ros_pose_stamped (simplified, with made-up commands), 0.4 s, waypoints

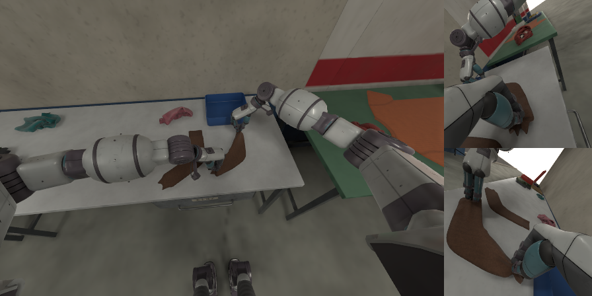R 738 -164 852, 0 1 -100, 10 100 1, 0, tips 22 49 154, 31 64 155, 7 61 154. L 495 -10 852, 1 -2 -100, -48 88 -2, 0, tips 19 -53 153, 30 -60 154, 4 -64 155. Base. Head -6 54. Camera 156 -7 1485, 58 -6 -81, -10 -100 0
right_pose: {position: {x: 0.7375, y: -0.1644, z: 0.8515}, orientation: {x: 0.048, y: 0.999, z: 0.007, w: 0.001}}
right_gripper: {position: 0.0000}
right_thumb: {thumb_x: 0.0220, thumb_y: 0.0486, thumb_z: 0.1539}
right_index: {index_x: 0.0310, index_y: 0.0638, index_z: 0.1553}
right_middle: {middle_x: 0.0072, middle_y: 0.0605, middle_z: 0.1543}
left_pose: {position: {x: 0.4953, y: -0.0102, z: 0.8518}, orientation: {x: -0.247, y: 0.969, z: -0.011, w: 0.003}}
left_gripper: {position: 0.0000}
left_thumb: {thumb_x: 0.0187, thumb_y: -0.0530, thumb_z: 0.1531}
left_index: {index_x: 0.0299, index_y: -0.0599, index_z: 0.1541}
left_middle: {middle_x: 0.0040, middle_y: -0.0642, middle_z: 0.1545}
base: {forward: 0.0000, left: 0.0000, turn_left: 0.000}
head: {pan: -0.100, tilt: 0.951}

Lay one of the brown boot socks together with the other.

right_pose: {position: {x: 0.7402, y: -0.0931, z: 0.8826}, orientation: {x: 0.029, y: 1.000, z: 0.007, w: -0.001}}
right_thumb: {thumb_x: 0.0265, thumb_y: 0.0878, thumb_z: 0.1351}
right_index: {index_x: 0.0277, index_y: 0.0361, index_z: 0.1414}
right_middle: {middle_x: 0.0069, middle_y: 0.0483, middle_z: 0.1481}
left_pose: {position: {x: 0.4916, y: 0.0501, z: 0.8819}, orientation: {x: -0.269, y: 0.963, z: -0.011, w: 0.000}}
left_thumb: {thumb_x: 0.0261, thumb_y: -0.0898, thumb_z: 0.1342}
left_index: {index_x: 0.0283, index_y: -0.0358, index_z: 0.1420}
left_middle: {middle_x: 0.0065, middle_y: -0.0515, middle_z: 0.1482}
base: {forward: 0.0000, left: -0.0001, turn_left: 0.000}
head: {pan: -0.097, tilt: 0.949}
